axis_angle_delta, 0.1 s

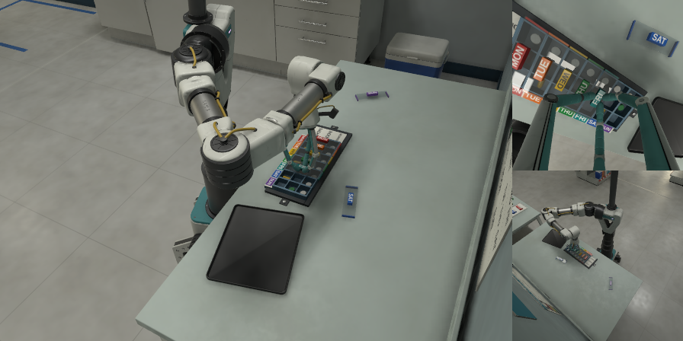R 358 -239 886, 1 -14 -99, -22 -97 14, 14, tips 0 -11 197, 8 12 198, -10 11 199. Base. Camera 502 -1172 1744, -22 70 -68, 97 24 -7

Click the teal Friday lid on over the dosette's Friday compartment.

position: 0.0 -0.2 -0.3; rotation: -0.85 0.52 -0.05 0.4; gripper: 0.0; thumb: 0.0 0.1 0.1; index: 0.0 -0.4 0.0; middle: 0.1 -0.3 0.0
base: 0.0 0.0 0.0
